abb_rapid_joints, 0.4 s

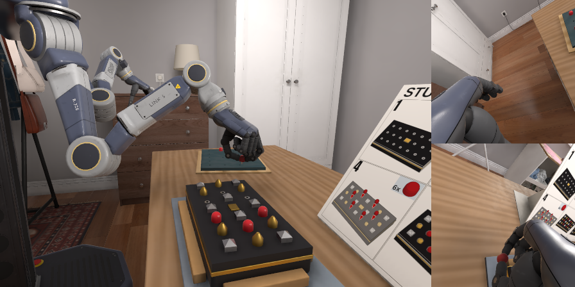R joints 61 31 -36 100 1 -91 28, 465 -490 78, 0 0 -100, 63 -78 0, 4, tips 18 33 106, 18 59 108, 6 45 64, -10 43 57, -22 41 52. L joints -59 59 65 135 -44 -108 -47, 401 175 194, 0 -1 -100, -100 0 0, 96, tips 15 12 123, 21 -106 124, 4 -106 125, -13 -107 122, -28 -104 102. Torso joints 454. Base. Camera 108 -942 248, 51 83 -21, 85 -52 0
T_ROB_R: MoveAbsJ [60.8,31.2,-36.0,100.0,1.2,-91.4,28.3], vmax, fine, tool0;
T_ROB_R: g_MoveTo 3.6;
T_ROB_R: Set_thumb [18.1,33.3,106.0];
T_ROB_R: Set_index [18.2,59.2,107.8];
T_ROB_R: Set_middle [6.3,44.5,64.2];
T_ROB_R: Set_ring [-9.9,42.8,57.1];
T_ROB_R: Set_little [-21.8,40.8,52.5];
T_ROB_L: MoveAbsJ [-58.5,58.5,64.8,134.6,-44.5,-108.1,-47.2], vmax, fine, tool0;
T_ROB_L: g_MoveTo 96.0;
T_ROB_L: Set_thumb [15.1,12.0,123.1];
T_ROB_L: Set_index [21.1,-105.7,124.2];
T_ROB_L: Set_middle [4.0,-106.2,125.3];
T_ROB_L: Set_ring [-12.5,-106.9,121.5];
T_ROB_L: Set_little [-28.1,-104.4,102.2];
Set_torso [454.1];
Set_base [0.0,0.0,0.0];

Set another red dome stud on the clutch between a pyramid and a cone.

T_ROB_R: MoveAbsJ [73.1,33.0,-32.0,97.0,9.6,-87.5,14.5], vmax, fine, tool0;
T_ROB_R: g_MoveTo 0.0;
T_ROB_R: Set_thumb [18.2,35.8,104.5];
T_ROB_R: Set_index [19.2,55.5,105.5];
T_ROB_R: Set_middle [6.3,44.6,64.9];
T_ROB_R: Set_ring [-10.0,43.0,57.0];
T_ROB_R: Set_little [-21.5,40.8,52.5];
Set_base [0.1,-0.2,0.0];
